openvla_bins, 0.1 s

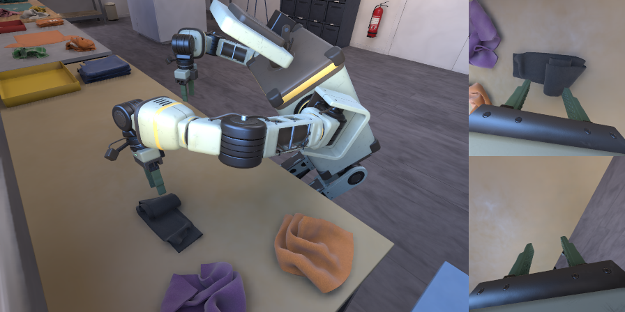R -195 -258 1134, -1 79 61, 29 -58 76, 54. L -218 85 753, 21 92 34, -55 -18 81, 64. Base. Camera 626, 0 -79 -61

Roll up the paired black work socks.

128 128 128 128 128 128 126 127 130 130 128 128 128 148 128 128 128
